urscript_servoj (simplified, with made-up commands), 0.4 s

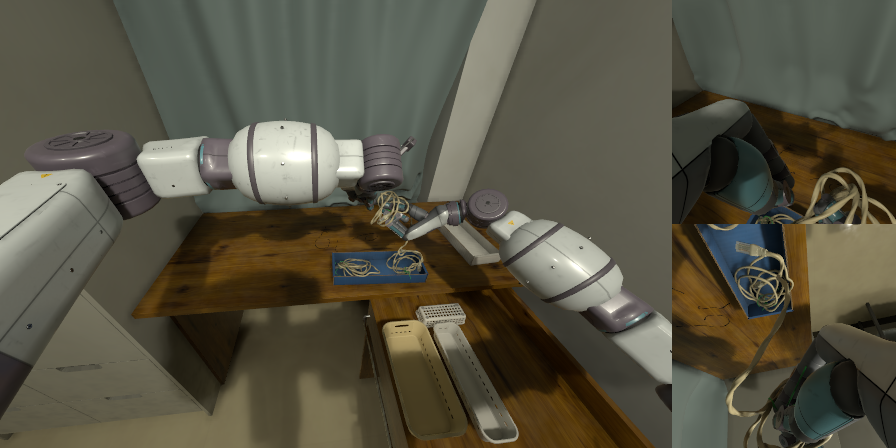R joints 57 51 -35 102 -67 55 -16, 748 -149 394, 58 79 19, -35 45 -82, 0, tips 19 49 154, 25 62 154, 9 56 79. L joints 112 22 -92 106 49 -92 140, 746 -92 417, 35 -37 -86, -71 -71 2, 0, tips 18 -50 154, 25 -64 155, 9 -56 79. Torso joints 521. Base. Head 0 36. Camera 173 0 751, 81 0 -58, 0 -100 0
right: servoj([0.9936, 0.8924, -0.6078, 1.7882, -1.1736, 0.9563, -0.2740])
right: rq_move(255)
right: set_thumb([0.019, 0.049, 0.154])
right: set_index([0.025, 0.062, 0.154])
right: set_middle([0.009, 0.056, 0.079])
left: servoj([1.9551, 0.3813, -1.6129, 1.8582, 0.8553, -1.6125, 2.4381])
left: rq_move(255)
left: set_thumb([0.018, -0.050, 0.154])
left: set_index([0.025, -0.064, 0.155])
left: set_middle([0.009, -0.056, 0.079])
set_torso([0.521])
set_base([0.000, 0.000, 0.0000])
set_head([0.0017, 0.6205])

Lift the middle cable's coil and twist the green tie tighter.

right: servoj([0.9675, 0.9245, -0.6263, 1.8747, -1.4654, 0.8184, -0.5714])
right: set_thumb([0.025, 0.081, 0.140])
right: set_index([0.031, 0.036, 0.141])
left: servoj([1.9543, 0.3805, -1.6126, 1.8543, 0.8545, -1.6104, 2.4355])
left: set_thumb([0.021, -0.053, 0.153])
left: set_middle([0.009, -0.055, 0.090])
set_base([0.000, 0.000, 0.0003])
